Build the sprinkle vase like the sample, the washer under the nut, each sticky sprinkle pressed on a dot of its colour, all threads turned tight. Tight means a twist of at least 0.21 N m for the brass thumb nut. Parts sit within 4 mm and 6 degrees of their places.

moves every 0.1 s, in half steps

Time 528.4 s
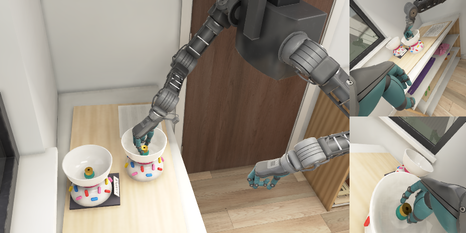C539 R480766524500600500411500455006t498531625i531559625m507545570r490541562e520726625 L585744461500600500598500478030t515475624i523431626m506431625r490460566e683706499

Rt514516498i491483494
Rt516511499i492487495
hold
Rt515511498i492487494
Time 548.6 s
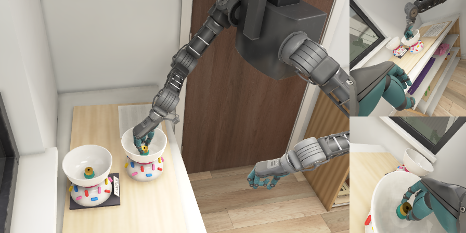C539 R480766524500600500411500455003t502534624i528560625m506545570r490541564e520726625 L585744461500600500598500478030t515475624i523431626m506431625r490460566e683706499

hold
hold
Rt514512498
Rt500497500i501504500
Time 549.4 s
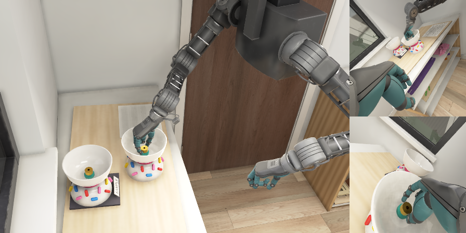C539 R480766524500600500411500455012t498528624i531566625m506545570r490541564e520726625 L585744461500600500598500478030t515475624i523431626m506431625r490460566e683706499

Rt497503500i504497500
Rt498504500i502496500
Rt503507500i498494499
Rt510512500i493488498
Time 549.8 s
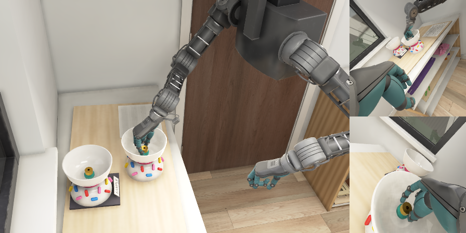C539 R480766524500600500411500455003t498534625i532560624m506545570r490541564e520726625 L585744461500600500598500478030t515475624i523431626m506431625r490460566e683706499

Rt514516498i490484495
Rt516510499i493488496
hold
Ri494489496
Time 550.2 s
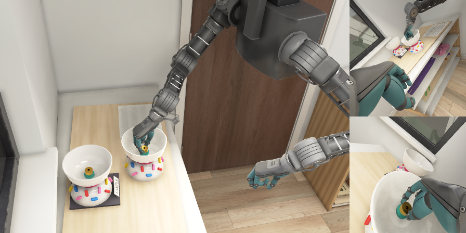C539 R480766524500600500411500455002t501534625i530559625m506545570r490541564e520726625 L585744461500600500598500478030t515475624i523431626m506431625r490460566e683706499

hold
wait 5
Rt510514498i494487495
Rt504507500i498494498
Rt497499500i503502500
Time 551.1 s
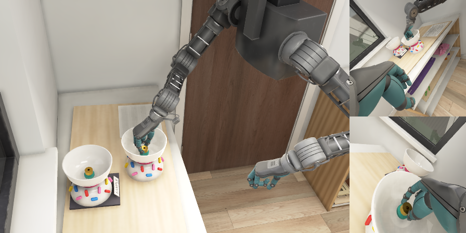C539 R480766524500600500411500455002t500534624i528559625m506545570r490541564e520726625 L585744461500600500598500478030t515475624i523431626m506431625r490460566e683706499

Rt497496500i504505500
Rt501494500i500507500
Rt507491500i493509500
Rt513491500i487508500
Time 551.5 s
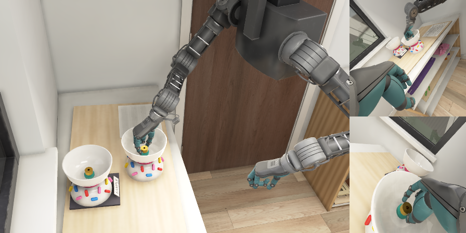C539 R480766524500600500411500455012t500529625i529567625m506545570r490541564e520726625 L585744461500600500598500478030t515475624i523431626m506431625r490460566e683706499

Rt514494500i487505500
Rt499501500i500499500
Rt504499500i497500500m500499503r500499502
Rt504498499i496500500m500499504
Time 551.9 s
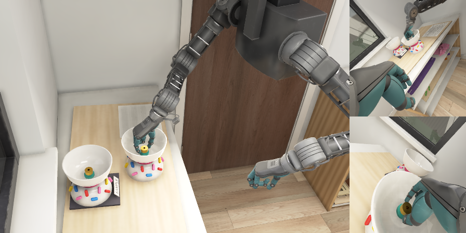C539 R480766524500600500411500455018t509525625i520570625m506544571r490541564e520726625 L585744461500600500598500478030t515475624i523431626m506431625r490460566e683706499

Ri495501500r500499502
R500494500t503499500
R500484500500496500500
R502474501500474500500e478490521
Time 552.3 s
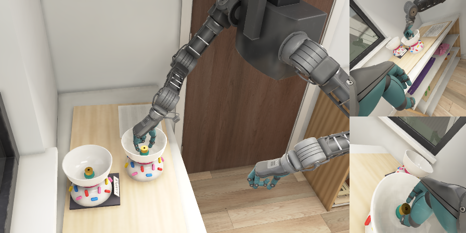C539 R480764524500600500412500452020t515522625i516571625m506544574r490540566e520726625 L585744461500600500598500478030t515475624i523431626m506431625r490460566e683706499

R502470501500450500500e466484535
R501478503500460500500
R500490500500484500500
R501500498
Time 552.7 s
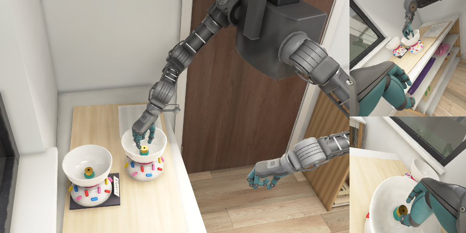C539 R480760524499600500426500433020t515522625i516571625m506544574r490540566e515724630 L585744461500600500598500478030t515475624i523431626m506431625r490460566e683706499

hold
hold
hold
hold
